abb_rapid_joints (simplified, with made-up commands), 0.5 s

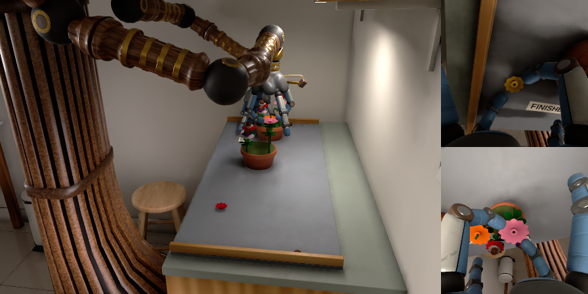R joints 14 71 -85 98 -108 97 54, 602 101 1039, 0 -1 -100, -88 -48 0, 45, tips 0 -34 164, 122 0 174, 0 30 163, -122 0 174. L joints 82 82 -120 100 -98 58 -8, 538 533 859, 4 -12 -99, 88 -47 9, 43, tips 0 31 162, 146 0 157, 0 -32 163, -143 0 160. Torso joints 447. Base. Camera 631 -1174 1511, -15 90 -41, 99 15 -3
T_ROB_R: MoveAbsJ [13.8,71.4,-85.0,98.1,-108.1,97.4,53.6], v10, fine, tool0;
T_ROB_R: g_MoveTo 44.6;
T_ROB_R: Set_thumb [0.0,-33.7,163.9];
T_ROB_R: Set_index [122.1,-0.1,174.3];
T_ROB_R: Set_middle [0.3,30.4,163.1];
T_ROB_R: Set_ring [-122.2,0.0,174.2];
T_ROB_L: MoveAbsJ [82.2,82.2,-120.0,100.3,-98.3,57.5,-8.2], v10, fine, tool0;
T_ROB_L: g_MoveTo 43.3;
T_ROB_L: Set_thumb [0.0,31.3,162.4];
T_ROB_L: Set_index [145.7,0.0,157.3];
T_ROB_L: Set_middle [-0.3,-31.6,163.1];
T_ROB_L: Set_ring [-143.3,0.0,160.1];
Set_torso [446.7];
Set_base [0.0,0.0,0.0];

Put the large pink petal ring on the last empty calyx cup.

T_ROB_R: MoveAbsJ [13.9,70.5,-86.2,97.5,-109.2,96.2,53.2], v40, fine, tool0;
T_ROB_R: g_MoveTo 29.8;
T_ROB_R: Set_thumb [0.0,-30.0,161.7];
T_ROB_R: Set_index [122.0,-0.1,174.3];
T_ROB_R: Set_middle [0.3,25.6,160.0];
T_ROB_R: Set_ring [-122.1,0.0,174.3];
T_ROB_L: MoveAbsJ [82.2,82.1,-120.0,100.2,-98.4,57.4,-8.1], v10, fine, tool0;
T_ROB_L: g_MoveTo 42.9;
T_ROB_L: Set_index [145.6,0.0,157.4];
T_ROB_L: Set_middle [-0.3,-31.7,163.0];
T_ROB_L: Set_ring [-146.5,0.0,156.9];
Set_base [0.0,-0.1,0.0];
